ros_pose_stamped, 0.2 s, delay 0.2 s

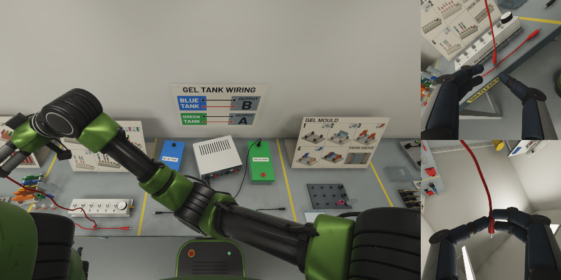R 265 468 1460, -60 76 -26, -78 -47 41, 3, tips 0 -10 127, 12 9 130, -12 11 131. L 148 564 925, 88 -19 -43, -43 -72 -55, 26, tips 0 22 145, 12 -21 146, -12 -21 146. Base. Head 0 57. Camera 101 4 1828, 54 0 -84, 0 -100 0
right_pose: {position: {x: 0.2654, y: 0.4685, z: 1.4604}, orientation: {x: -0.622, y: 0.493, z: 0.592, w: 0.142}}
right_gripper: {position: 0.0031}
right_thumb: {thumb_x: 0.0000, thumb_y: -0.0100, thumb_z: 0.1274}
right_index: {index_x: 0.0115, index_y: 0.0095, index_z: 0.1297}
right_middle: {middle_x: -0.0115, middle_y: 0.0110, middle_z: 0.1308}
left_pose: {position: {x: 0.1483, y: 0.5645, z: 0.9246}, orientation: {x: -0.765, y: 0.358, z: -0.523, w: 0.117}}
left_gripper: {position: 0.0259}
left_thumb: {thumb_x: 0.0000, thumb_y: 0.0222, thumb_z: 0.1454}
left_index: {index_x: 0.0115, index_y: -0.0207, index_z: 0.1462}
left_middle: {middle_x: -0.0115, middle_y: -0.0210, middle_z: 0.1461}
base: {forward: 0.0000, left: 0.0000, turn_left: 0.000}
head: {pan: 0.000, tilt: 1.001}

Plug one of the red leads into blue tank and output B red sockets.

right_pose: {position: {x: 0.2534, y: 0.5011, z: 1.4605}, orientation: {x: -0.622, y: 0.493, z: 0.592, w: 0.142}}
right_gripper: {position: 0.0000}
right_thumb: {thumb_x: 0.0000, thumb_y: -0.0016, thumb_z: 0.1225}
right_index: {index_x: 0.0115, index_y: 0.0024, index_z: 0.1259}
right_middle: {middle_x: -0.0115, middle_y: 0.0026, middle_z: 0.1259}
left_pose: {position: {x: 0.1562, y: 0.5521, z: 0.9165}, orientation: {x: -0.768, y: 0.347, z: -0.526, w: 0.116}}
left_gripper: {position: 0.0265}
left_thumb: {thumb_x: 0.0000, thumb_y: 0.0219, thumb_z: 0.1451}
left_index: {index_x: 0.0115, index_y: -0.0210, index_z: 0.1463}
left_middle: {middle_x: -0.0115, middle_y: -0.0214, middle_z: 0.1462}
base: {forward: 0.0000, left: 0.0002, turn_left: 0.000}
head: {pan: 0.001, tilt: 1.001}
